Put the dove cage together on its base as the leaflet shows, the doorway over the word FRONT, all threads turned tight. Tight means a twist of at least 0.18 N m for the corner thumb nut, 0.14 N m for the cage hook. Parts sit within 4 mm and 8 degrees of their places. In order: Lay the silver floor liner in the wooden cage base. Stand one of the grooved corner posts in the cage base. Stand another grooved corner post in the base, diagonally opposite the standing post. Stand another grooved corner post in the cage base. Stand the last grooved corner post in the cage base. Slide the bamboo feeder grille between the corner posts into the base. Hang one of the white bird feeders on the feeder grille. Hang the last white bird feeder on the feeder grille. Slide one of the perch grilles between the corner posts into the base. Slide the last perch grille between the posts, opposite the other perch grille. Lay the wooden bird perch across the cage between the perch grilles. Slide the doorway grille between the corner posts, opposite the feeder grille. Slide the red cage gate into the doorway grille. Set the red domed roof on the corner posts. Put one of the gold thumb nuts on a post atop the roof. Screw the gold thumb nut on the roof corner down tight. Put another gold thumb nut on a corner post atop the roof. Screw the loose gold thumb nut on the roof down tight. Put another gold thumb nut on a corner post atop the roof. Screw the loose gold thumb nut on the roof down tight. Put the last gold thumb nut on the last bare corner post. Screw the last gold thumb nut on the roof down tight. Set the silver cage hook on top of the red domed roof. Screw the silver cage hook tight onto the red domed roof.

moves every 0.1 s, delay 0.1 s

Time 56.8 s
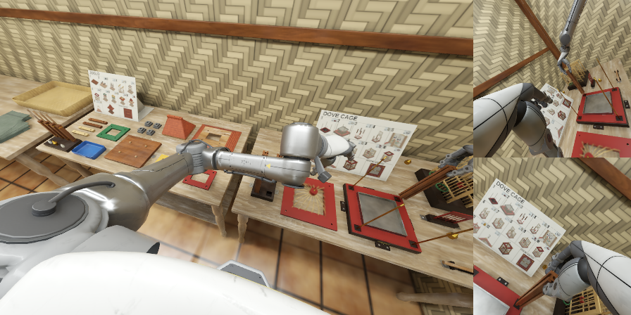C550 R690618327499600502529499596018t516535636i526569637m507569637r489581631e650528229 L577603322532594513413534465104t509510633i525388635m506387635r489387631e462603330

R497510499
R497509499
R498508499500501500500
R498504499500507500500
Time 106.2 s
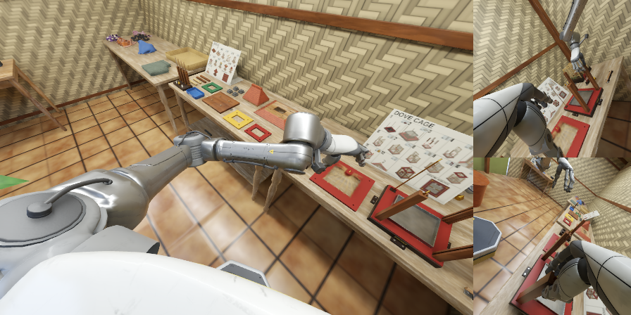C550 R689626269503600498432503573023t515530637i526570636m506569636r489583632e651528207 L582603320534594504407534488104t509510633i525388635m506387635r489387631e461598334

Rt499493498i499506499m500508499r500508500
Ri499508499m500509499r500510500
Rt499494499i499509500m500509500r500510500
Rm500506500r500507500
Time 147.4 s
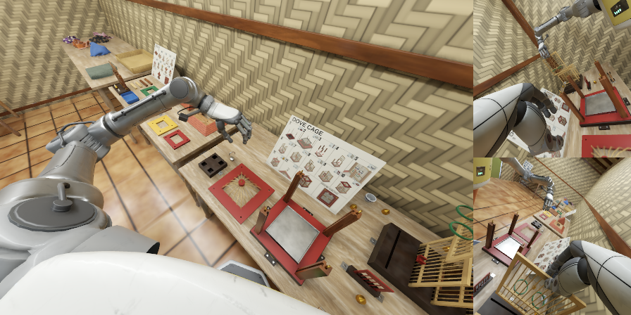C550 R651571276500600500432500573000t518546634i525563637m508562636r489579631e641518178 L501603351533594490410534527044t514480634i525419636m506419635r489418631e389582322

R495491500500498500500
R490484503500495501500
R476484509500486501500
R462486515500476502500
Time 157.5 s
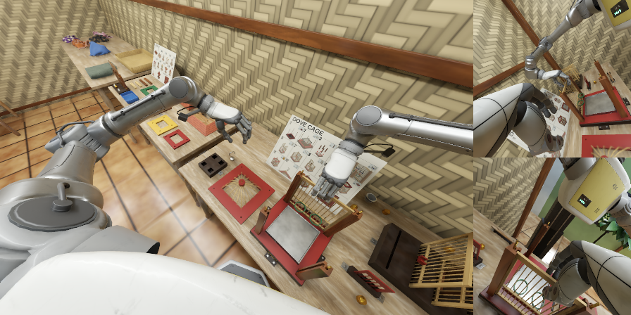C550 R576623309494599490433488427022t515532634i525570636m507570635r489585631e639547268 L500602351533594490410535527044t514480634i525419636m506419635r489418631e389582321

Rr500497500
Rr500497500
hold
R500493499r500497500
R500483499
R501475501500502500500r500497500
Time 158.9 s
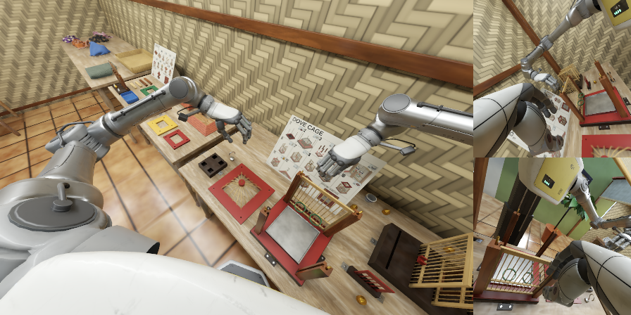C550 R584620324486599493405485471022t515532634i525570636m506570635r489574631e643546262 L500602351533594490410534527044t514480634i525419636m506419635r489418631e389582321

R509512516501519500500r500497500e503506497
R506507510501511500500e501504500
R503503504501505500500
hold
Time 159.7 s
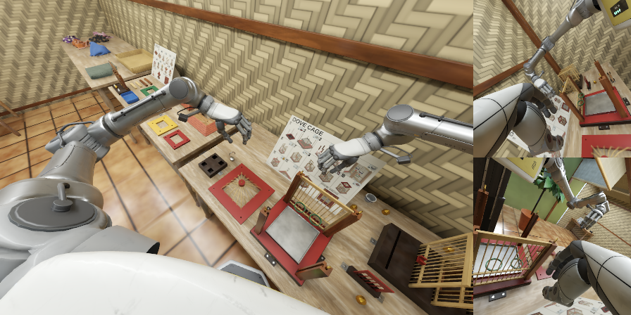C550 R588626333484599498401484500022t515532634i525570636m506570635r489570631e644549260 L500603351533594490410534527044t514480634i525419636m506419635r489418631e389582321

Rt496476502i497527502m499480475r499481484
Rt494466499i495531500m500479458r500471461
Rt496471497i495528496m501489457r501480449
Rt497481497i494516497m501497476
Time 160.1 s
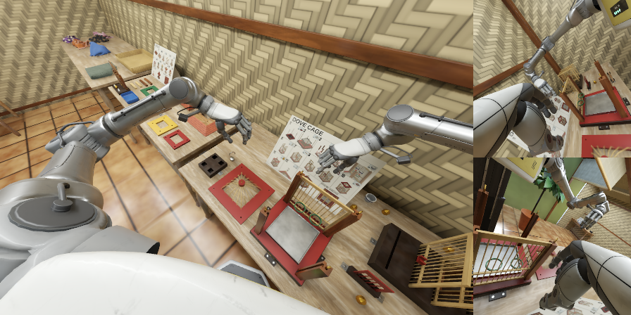C550 R588626333484599498401484500047t512509636i522596638m506549608r488549611e644549260 L500603351533594490410534527044t514480634i525419636m506419635r489418631e389582321

Rm501499491r500503482
Rm500500495r500502493
Ri500501500m500501496
hold
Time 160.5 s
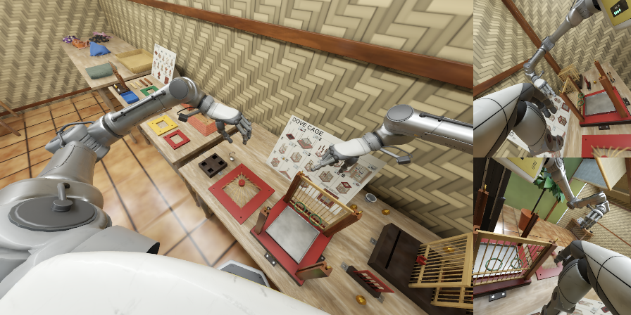C550 R588626333484599498401484500072t509490633i516612634m507546583r489544573e644549260 L500603351533594490410534527044t514480634i525419636m506419635r489418631e389582321

hold
hold
B501502496
B502506485
B504511470
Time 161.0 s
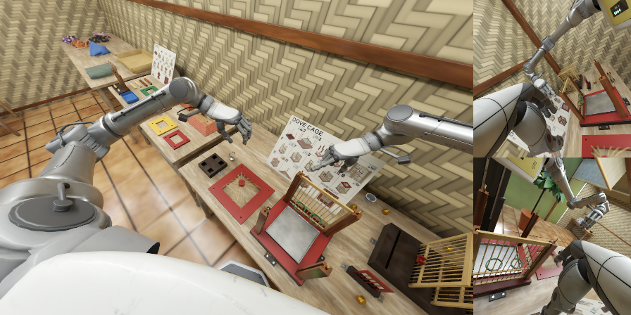C550 R588626333484599498401484500074t509490633i516612634m507547580r489544571e644549260 L500603351533594490410534527044t514480634i525419636m506419635r489418631e389582322

B507516457
B509520445
B510523436
B511525431
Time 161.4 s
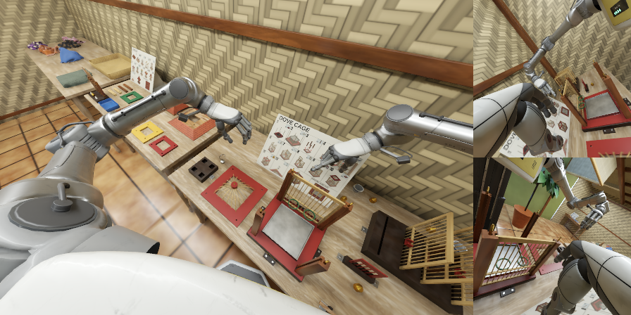C550 R588626333484599498401484500074t509490633i516612634m507547580r489544571e644549260 L500603351533594490410534527044t514480634i525419636m506419635r489418631e389582322

B511526428
R500499499 B511525429
B510524434
B509521442
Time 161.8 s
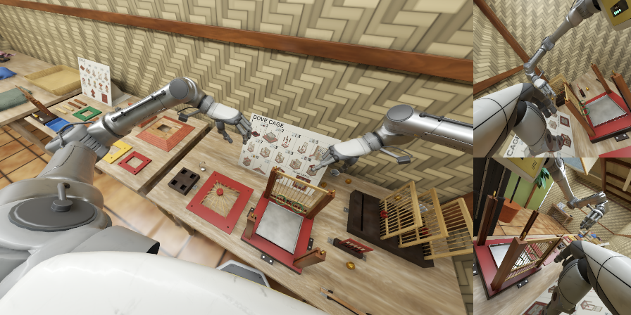C550 R589626333484599498401484500074t509490633i516612634m507547580r489544571e644549260 L501603351533594490410535527044t514480634i525419636m506419635r489418631e389582321

B508517453
B505512466
B503507480
hold
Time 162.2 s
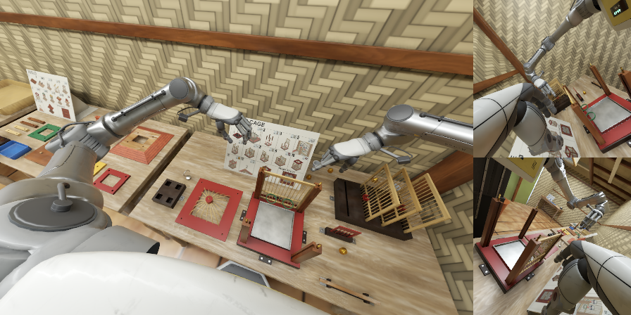C550 R589626333484599498401484500074t509490633i516612634m507547580r489543571e644549259 L501603351533594490410534527044t514480634i525419636m506419635r489418631e389582321

hold
hold
hold
hold
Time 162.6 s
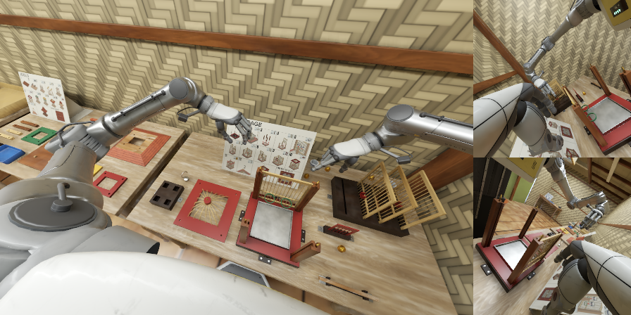C550 R588626333484599498401484500074t509490633i516612634m507547580r489543571e644549260 L500603351533594490410534527044t514480634i525419636m506419635r489418631e389582321

R499488499t501505501i500497501
R500476499t502509501i500494501
R500465499500501499500t502511500i500491501
R500460501500503498500t502510500i500490500e500479498
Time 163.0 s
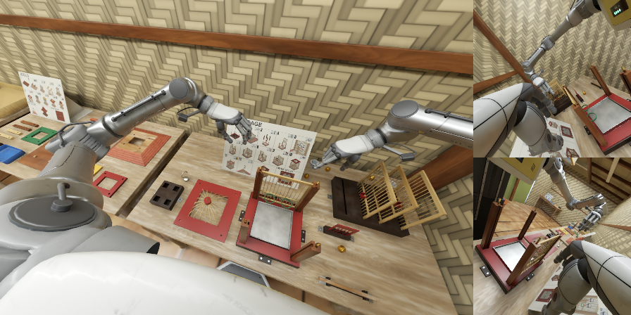C550 R588621333484599498401484500067t510495634i516609635m507547580r489543571e644546258 L500603351533594490410535527044t514480634i525419636m506419635r489418631e389582321

R503464507499507495500t502510500i500490500e498477500
R505474513498513492500t502510500i500490500e496477503
R507487519497519488500t502510500i500490500e493478508
R509495524497523485500t502510500i500490500e490479513
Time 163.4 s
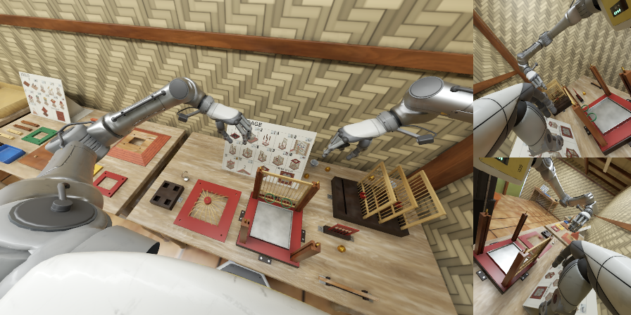C550 R590607336491600498401491512047t512508634i517595636m507547580r489544571e644536258 L500603351533594490410534527044t514480634i525419636m506419635r489418631e389582322

R510499526497525487500t502510500i500490500e489483515
R511499528498527490500t502509500i500489500e489485514
R513499528500528493500t501507500i500489500
R514499529501529496500t501506500i500489500
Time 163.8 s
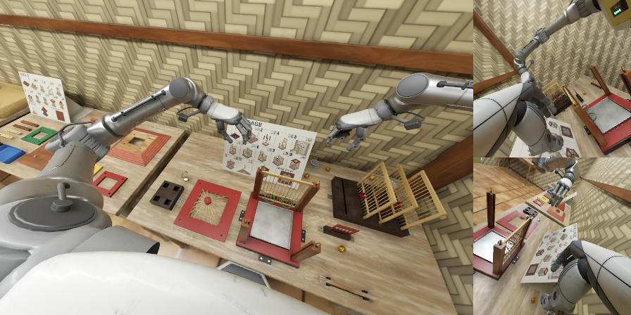C550 R595606348507599492412510547028t514521634i517582636m507547580r489544571e640528262 L500603351533594490410534527044t514480634i525419636m506419635r489418631e389582321

R515499529503529499500t501507500i500489500
R515500528505529501500t501509501i499494500e494494507
R516499527509528502500t501505500i500497499e495492504
R515500525512527503500t500507498i501490497m500500499r500500499
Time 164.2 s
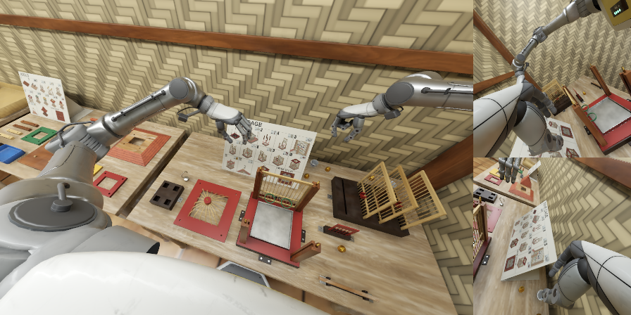C550 R602605361506599491441511580013t515529634i516569636m507547580r489544571e637524265 L500603351533594490410534527044t514480634i525419636m506419635r489418631e389582321

R514500522514525504500t500501500i500498500m500500501r500500501
R511501519516522504500t500502500i500500501m500499500r500500501e511523493
R508507516516519504500t501510498i501493498m500500498r500500498e518551490
R509515513515517504500t500499500i500501500m500500499r500500499
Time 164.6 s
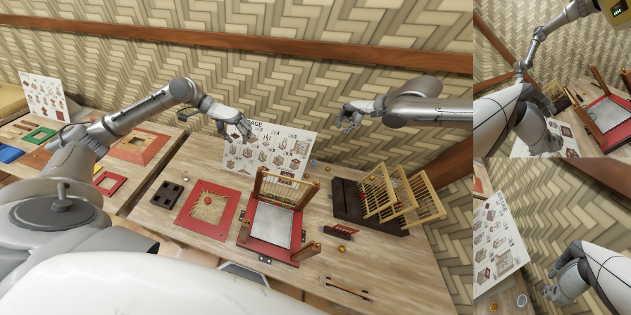C550 R607605372500600508474492596007t516534634i517566635m507547580r489543572e639525264 L501603351533594490410535527044t514480634i525419636m506419635r489418631e389582321

R509525510513513503500t500498501m500500501
R505533507510509502500r500500501
R502543503506506501500r500500501
R501549500
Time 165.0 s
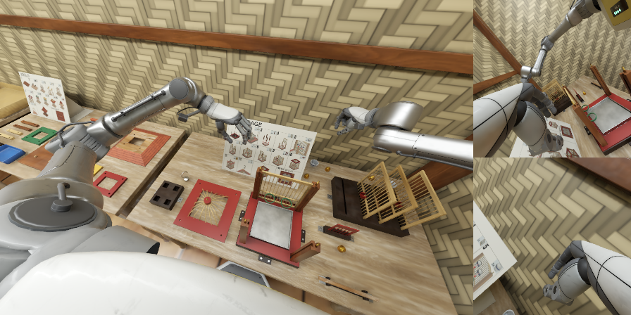C550 R610615378499597525494475597006t516534634i517566635m507547580r489543571e643550261 L500603351533594490410534527044t514480634i525419636m506419635r489418631e388582321

R500553499
R500554498e490545503
R500554498e488543502
R499553498
